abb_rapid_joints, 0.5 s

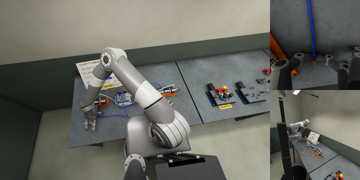R joints -28 75 39 103 -100 36 -49, 299 476 6, 0 15 -99, -97 23 3, 6, tips 0 -17 157, 30 117 164, 0 12 159, -30 106 171. Torso joints 981. Base. Head -7 62. Camera 4 149 982, 47 -6 -88, -13 -99 0
MoveAbsJ [-27.7,75.4,39.2,102.7,-100.1,35.6,-48.7], vmax, fine, tool0;
g_MoveTo 5.9;
Set_thumb [0.0,-17.5,157.0];
Set_index [30.3,116.9,163.8];
Set_middle [0.0,11.8,159.3];
Set_ring [-30.3,105.7,171.0];
Set_torso [981.5];
Set_base [0.0,0.0,0.0];
Set_head [-7.3,62.0];

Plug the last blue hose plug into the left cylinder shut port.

MoveAbsJ [-24.3,65.4,44.2,108.6,-91.9,40.4,-54.2], vmax, fine, tool0;
g_MoveTo 0.0;
Set_thumb [0.0,-6.1,150.7];
Set_index [30.3,108.5,170.4];
Set_middle [0.0,-6.4,148.6];
Set_ring [-30.3,97.8,174.7];
Set_head [-7.5,61.9];
